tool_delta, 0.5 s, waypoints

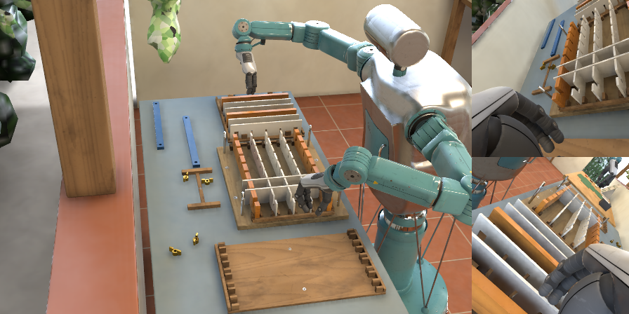R 71 1034 1971, 0 100 -1, 17 -1 -99, 28, tips 15 25 124, 23 68 126, 6 68 125. L 219 965 1180, 0 100 0, 76 0 -65, 16, tips 15 -31 124, 23 -62 126, 6 -62 126. Base. Camera 1933, 1 56 83, 100 -2 0

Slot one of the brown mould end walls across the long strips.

R500495507501500500501t500500500i500500500m500500500 L500500500500500499501t500500500i500500500 B500500500
